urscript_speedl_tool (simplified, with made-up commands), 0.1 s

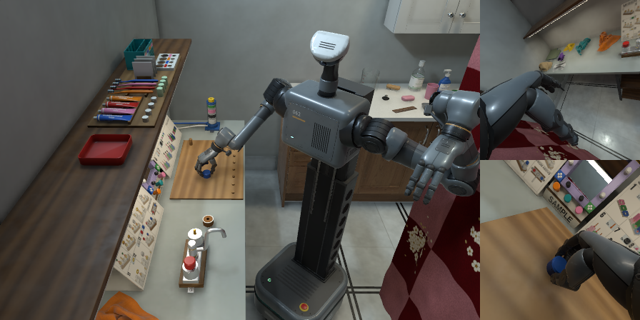R -167 1124 1408, 0 100 -1, -97 -1 -23, 32, tips 16 23 123, 26 72 125, 6 72 124, -13 40 58. L 486 613 724, 0 100 0, 69 0 72, 96, tips 17 13 122, 29 -106 123, 6 -107 125, -18 -107 121. Base. Camera 1158, 0 60 80, 100 0 0

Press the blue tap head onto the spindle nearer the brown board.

right: speedl(in_tool([0.015, 0.003, -0.054, 0.00, 0.00, 0.00]), a=5)
right: rq_move(209)
right: set_thumb([0.000, 0.000, 0.000])
right: set_index([0.000, 0.000, 0.000])
right: set_middle([0.000, 0.000, 0.000])
right: set_ring([0.000, 0.000, 0.000])
left: speedl(in_tool([0.000, 0.000, 0.000, 0.00, 0.00, 0.00]), a=5)
left: rq_move(0)
left: set_thumb([0.000, 0.000, 0.000])
left: set_index([0.000, 0.000, 0.000])
left: set_middle([0.000, 0.000, 0.000])
left: set_ring([0.000, 0.000, 0.000])
set_base([0.000, 0.000, 0.00])
